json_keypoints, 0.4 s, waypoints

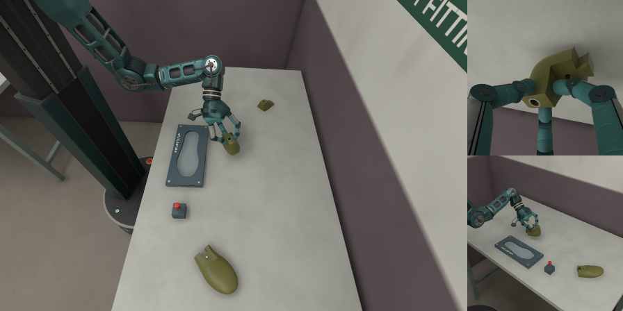R 545 33 99, 47 -13 -87, 29 96 2, 27, tips 0 -23 151, 17 10 150, -19 11 151. Base. Camera 692 -454 724, -14 55 -82, 95 31 4
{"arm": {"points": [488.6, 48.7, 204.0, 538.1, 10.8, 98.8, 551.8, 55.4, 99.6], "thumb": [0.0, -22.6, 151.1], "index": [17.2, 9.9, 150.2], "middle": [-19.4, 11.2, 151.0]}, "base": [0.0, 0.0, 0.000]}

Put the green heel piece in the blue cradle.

{"arm": {"points": [466.7, 40.5, 190.0, 526.2, 26.4, 85.6, 545.5, 48.0, 98.4], "thumb": [0.0, -6.6, 143.8], "index": [0.2, -0.1, 140.2], "middle": [0.9, -0.8, 139.2]}}
